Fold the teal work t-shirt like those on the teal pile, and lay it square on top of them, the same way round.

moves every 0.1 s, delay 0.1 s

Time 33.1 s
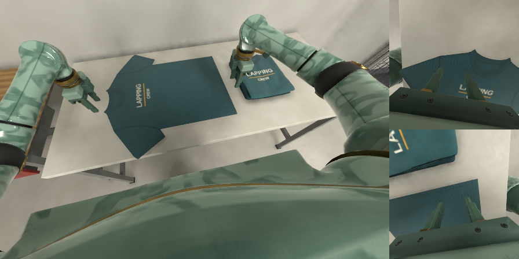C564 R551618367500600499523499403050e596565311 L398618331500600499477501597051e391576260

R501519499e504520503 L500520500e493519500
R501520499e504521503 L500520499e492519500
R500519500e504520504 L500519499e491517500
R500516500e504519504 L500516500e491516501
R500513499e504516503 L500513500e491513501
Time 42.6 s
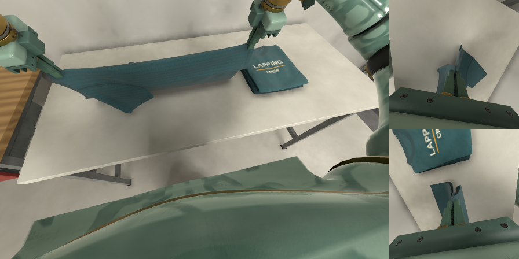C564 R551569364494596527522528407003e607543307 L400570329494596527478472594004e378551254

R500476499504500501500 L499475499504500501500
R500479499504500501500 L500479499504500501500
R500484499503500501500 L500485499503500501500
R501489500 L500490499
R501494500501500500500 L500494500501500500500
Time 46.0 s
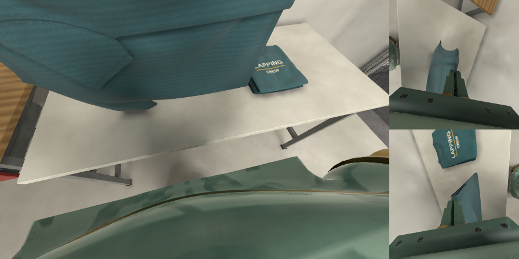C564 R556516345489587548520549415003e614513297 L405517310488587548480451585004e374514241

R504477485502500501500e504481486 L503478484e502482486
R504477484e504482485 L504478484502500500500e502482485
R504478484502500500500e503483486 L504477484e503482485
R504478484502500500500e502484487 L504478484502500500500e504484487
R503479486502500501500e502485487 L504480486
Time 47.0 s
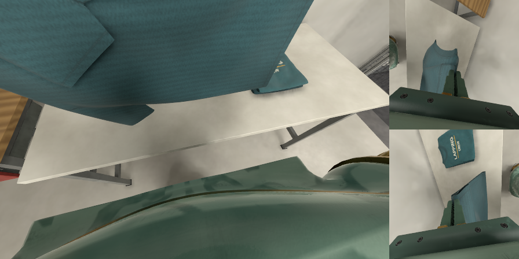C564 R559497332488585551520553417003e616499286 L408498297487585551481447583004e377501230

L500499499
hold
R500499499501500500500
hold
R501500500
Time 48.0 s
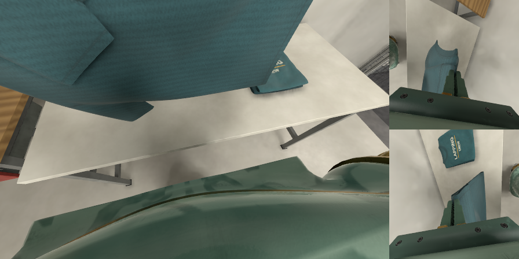C564 R559497332488585552520553418003e616499286 L408498297487585551481447583004e377501230

hold
hold
hold
hold
hold
hold
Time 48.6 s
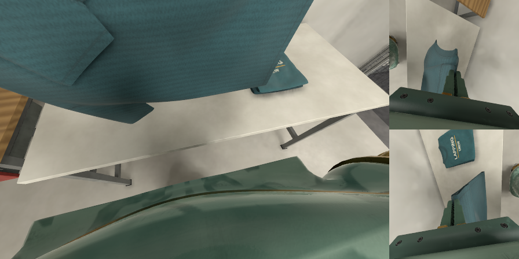C564 R559497332488585552520553418003e616499286 L408498297487585551481447583004e377501230

hold
hold
hold
hold
hold
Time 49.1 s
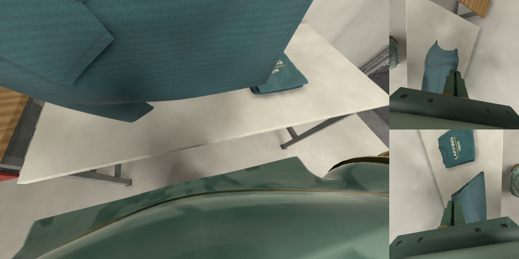C564 R559497332488585552520553418003e616499286 L408498297487585551481447583004e377501230

hold
B499500500
B491500500
B477500500
B463500500
B452500501
B445500501
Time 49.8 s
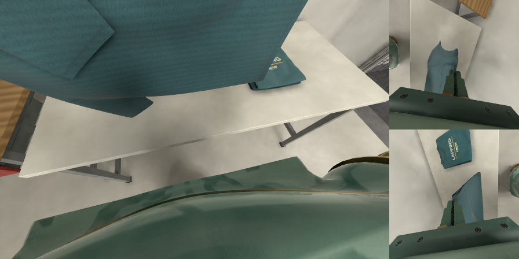C564 R559497332488585552520553417003e617499282 L408498297487585551481447583004e378500227

L500499499501500500500 B442500500
B444500500
B450500501
B460500501
B474500500
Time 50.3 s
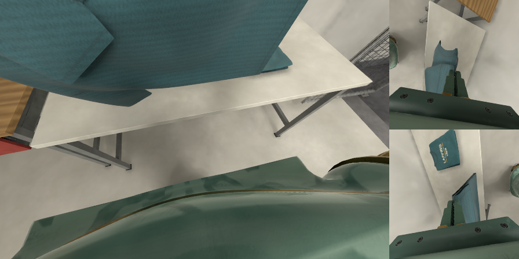C563 R559497332488584552520554418003e616499285 L408498297487584552481446582004e377501229

B488500500
hold
hold
hold
hold
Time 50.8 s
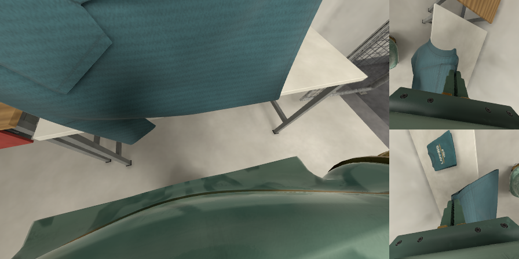C564 R559497332488585552520553417003e616499285 L407498297487585552481447582004e377501230

hold
hold
L500500500
hold
hold
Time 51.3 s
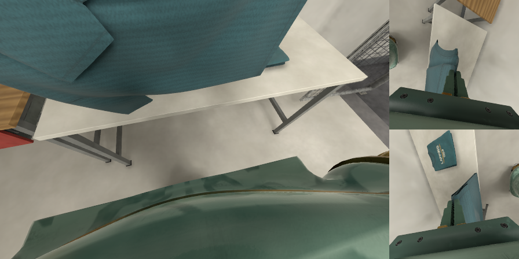C564 R559497332488585552520553418003e616499286 L408498297487585552481447582004e377501230

hold
hold
hold
hold
hold
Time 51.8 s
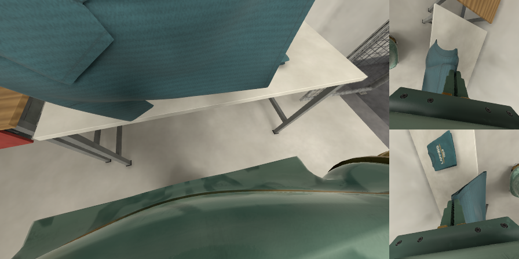C564 R559497332488585552520553418003e616499286 L408498297487585552481447582004e377501230

hold
hold
hold
hold
hold
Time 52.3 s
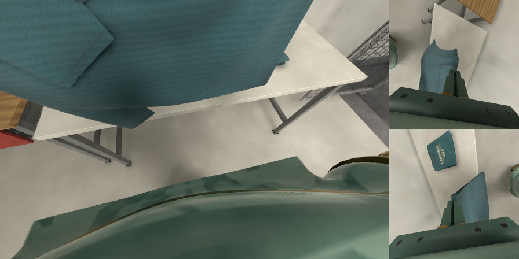C564 R559497332488585552520553418003e616499286 L408498297487585552481447582004e377501230

hold
hold
hold
hold
hold
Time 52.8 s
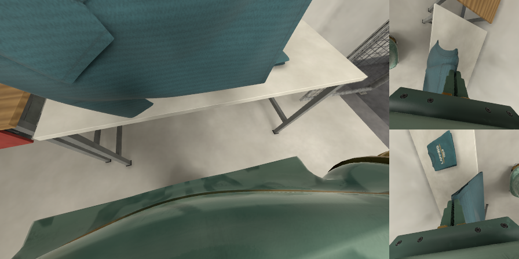C564 R559497332488585552520553418003e616499286 L408498297487585552481447582004e377501230

hold
hold
hold
hold
hold
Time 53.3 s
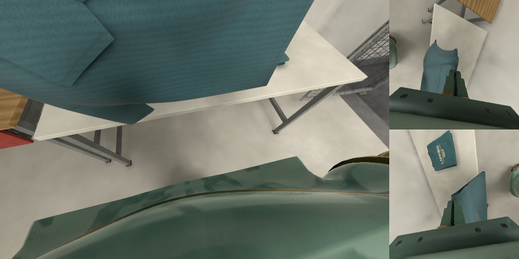C564 R559497332488585552520553418003e616499286 L408498297487585552481447582004e377501230

hold
hold
hold
hold
hold
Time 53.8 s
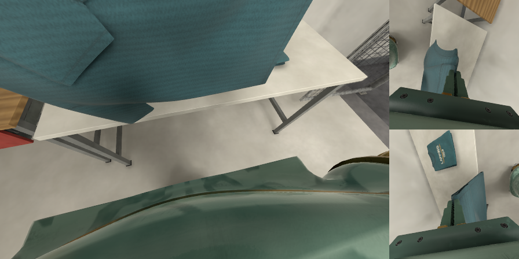C564 R559497332488585552520553418003e616499286 L408498297487585552481447582004e377501230

hold
hold
hold
hold
hold
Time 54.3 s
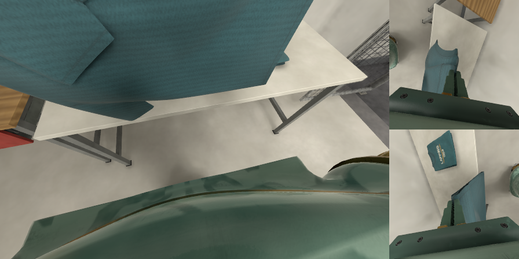C564 R559497332488585552520553418003e616499286 L408498297487585552481447582004e377501230

hold
hold
hold
hold
hold
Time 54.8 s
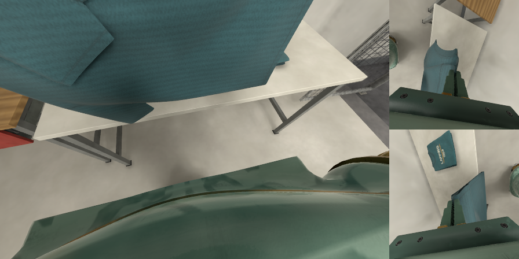C564 R559497332488585552520553418003e616499286 L408498297487585552481447582004e377501230

hold
hold
R500503499 L500503499
R500506499 L500506499
R500510499 L500510499
R501513499 L500513500
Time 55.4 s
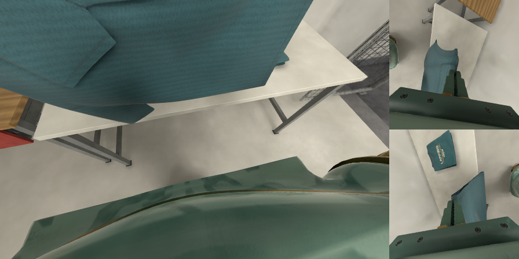C564 R559500332488585552520553418003e617501286 L408501297487585552480447582004e376502230

R501516500 L500517500
R501519499 L500519499
R501523499 L500523499
R500525499 L500525499
R500527499 L501526499
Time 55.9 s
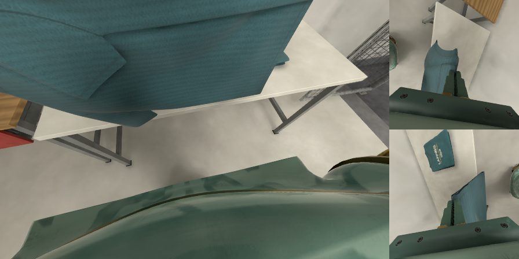C564 R559511332488585552520553418003e621508286 L408513297487585552481447582004e373510228

R501527499 L501526499
R501526498 L500526499
R501526498 L500526499
R501527499 L500527498
R500527499 L500527498
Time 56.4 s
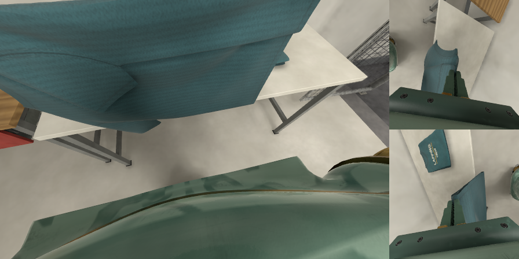C564 R559526331488585552520553418003e626517285 L408528297487584552480447582004e370518225

R500526499 L500526499
R501526499 L500526499
R501526500 L500526501
R500526502 L500526503
R499524507 L499524507
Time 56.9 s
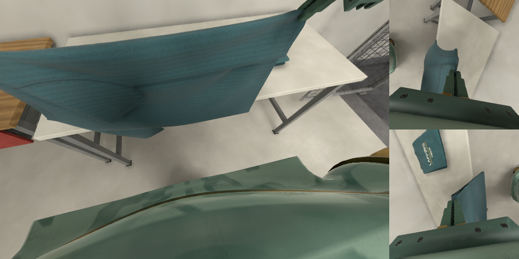C564 R559543332488585552520553418003e629524283 L408544298487585552481447582004e368525222

R497522513 L497522512
R496517518 L495516518500501500500
R495511523 L494510523
R495507525 L494507524500500500500
R494506525 L495506525
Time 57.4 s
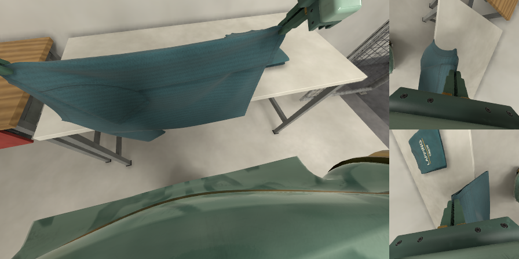C564 R557550342488585551520553417003e626527287 L405551308488585551481447583004e368528227

R494505525 L494505525
R494504526 L494503526
R494502526 L494502526
R495502526 L494503526
R495502526 L494502526
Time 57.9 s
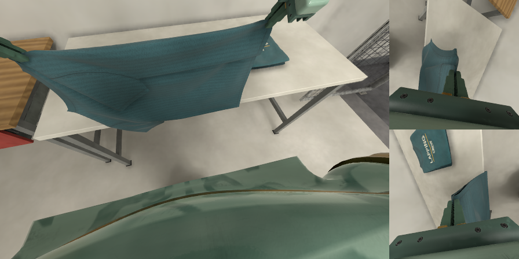C564 R554552357488585551520553417003e621527295 L402553322488585551481448583004e370529237

R494502526 L494502526
R494503526 L494502525
R494503526e487497512 L494503525
R494502525e486497512 L494502525
R495501525 L494502525
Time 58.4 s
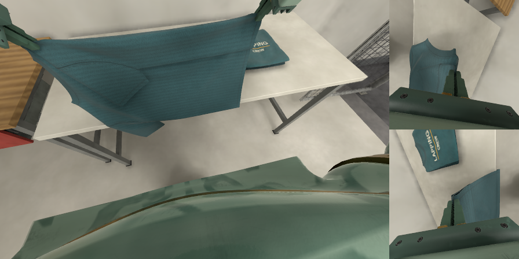C564 R550554371488585551520553417003e613527302 L399555336488585551481448583004e373530246

R495502523 L494502523
R496502520 L495502520
R496501517 L496501517501500500500
R497501514 L497501514
R498500510 L498500510
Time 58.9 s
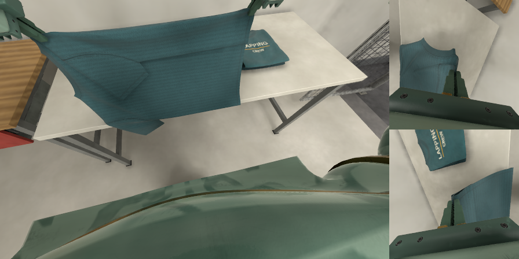C564 R548556382488585551520553417003e607528307 L396557347488585551481447583004e377531254

R499500507 L498499507
R499499503 L499499503
hold
hold
hold
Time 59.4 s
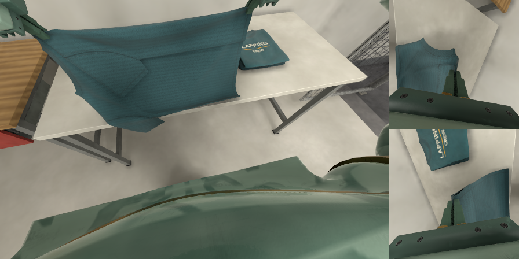C564 R547556384488585552519553418003e605529308 L396557350488585552481447583004e378531256

hold
hold
hold
hold
B502500500
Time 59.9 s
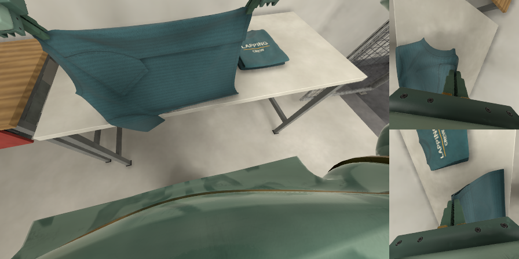C564 R547556384488585552519553418003e605529308 L396557349488585552481447583004e378531256

B505500500
B507500500
R500500501 B508500500
B510500500
B513500500
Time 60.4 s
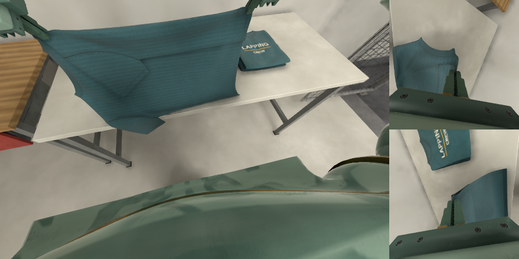C564 R547556384488585552519553418003e605529308 L396557349488585552481447583004e378531256

B515500500
B516500500
B517500500
B519500500
B520500500
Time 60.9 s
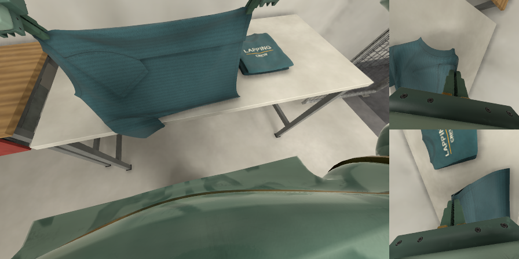C564 R547556384488585552519553418003e605529309 L396557349488585552481447583004e378531256

B521500500
B523500500
B524500500
B524500500
B524500500
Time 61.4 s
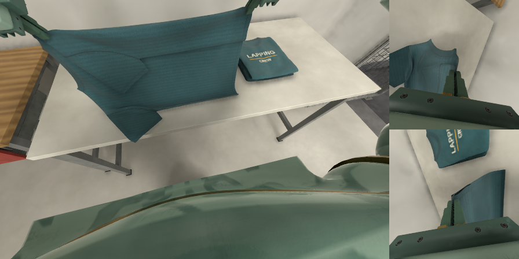C564 R547556384488585552519553418003e605529308 L396557349488585552481447583004e378531255

B524500500
B525500500
B525500500
B524500500
B524500500
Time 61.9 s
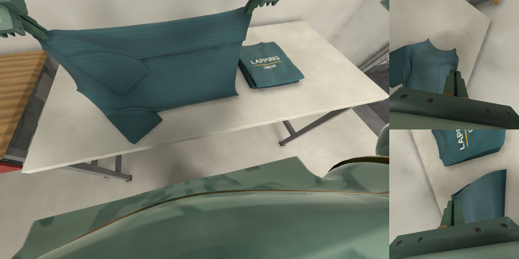C564 R547556384488585552519553418003e605529308 L396557349488585551481447583004e378531255

B523500500
B522500500
B521500500
B520500500
B519500500
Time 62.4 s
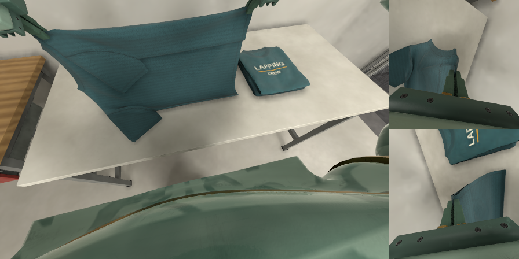C564 R547556384488585552519553418003e605529308 L396557349488585552481447583004e378531256

B518500500
B516500500
B514500500
B512500500
B510500500
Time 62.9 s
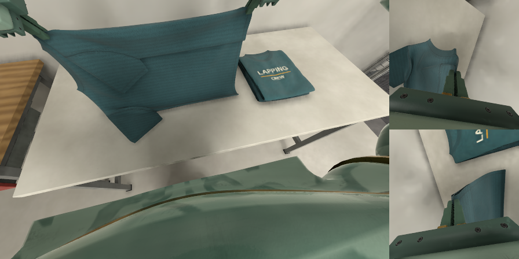C564 R547556384488585552519553418003e605529308 L396557349488585552481447583004e378531256

B508500500
B506500500
B504500500
hold
hold
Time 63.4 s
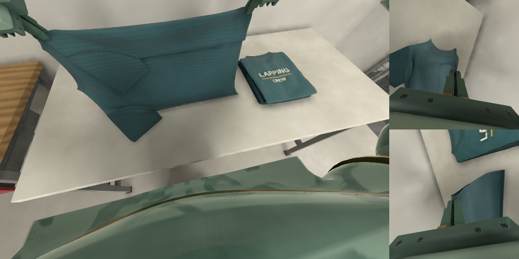C564 R547556384488585552519553418003e605529308 L396557349488585552481447583004e378531255

hold
hold
hold
hold
hold
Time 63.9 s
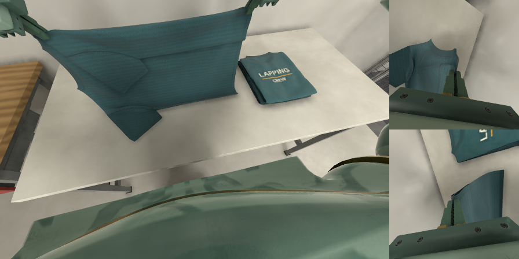C564 R547556384488585552519553418003e605529308 L396557349488585552481447583004e378531256

hold
hold
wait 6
R500501501 L500501500
R500504502501500500500 L500504502501500500500
R499507504502500500500 L499507504502500501500
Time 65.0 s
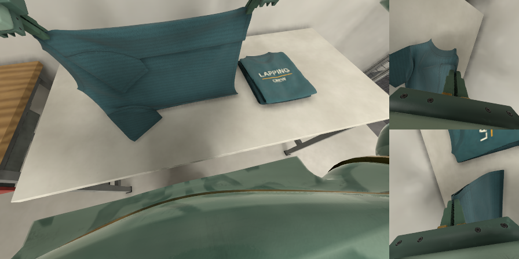C564 R547556385487585552519553418003e605529308 L396558350488585552481447583004e378532256

R499509505502500500500 L498509505502500501500
R499511507503500501500 L498512506503500501500
R499513508503500501500 L498513508503500501500
R499514509503501500500 L499514508503500500500
R499514509503501500500 L499514508504500500500
